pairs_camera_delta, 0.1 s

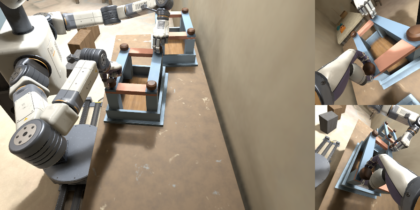R -205 -99 920, 1 68 73, 22 -72 66, 39, tips 16 20 125, 24 74 125, 6 74 125, -10 43 56, -22 42 51. L 2 -299 1105, 1 69 73, 19 -72 67, 40, tips 14 -19 124, 24 -74 125, 6 -74 125, -10 -42 56, -22 -41 51. Camera 821, -1 -68 -73

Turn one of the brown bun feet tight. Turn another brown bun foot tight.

R: position x=+1 y=+0 z=+0 rotation rx=-0.7 ry=-11.7 rz=-12.5 grip=+1 thumb thumb_x=-1 thumb_y=-2 thumb_z=+0 index index_x=+0 index_y=+1 index_z=+0 middle middle_x=+0 middle_y=+2 middle_z=+0 ring ring_x=+0 ring_y=-1 ring_z=+0 little little_x=+1 little_y=+0 little_z=+0 | L: position x=+0 y=+0 z=+0 rotation rx=+0.2 ry=-11.8 rz=-12.6 grip=+1 thumb thumb_x=+1 thumb_y=+2 thumb_z=+0 index index_x=+0 index_y=-2 index_z=+0 middle middle_x=+0 middle_y=-1 middle_z=+0 ring ring_x=+0 ring_y=+1 ring_z=+0 little little_x=+1 little_y=+1 little_z=+1
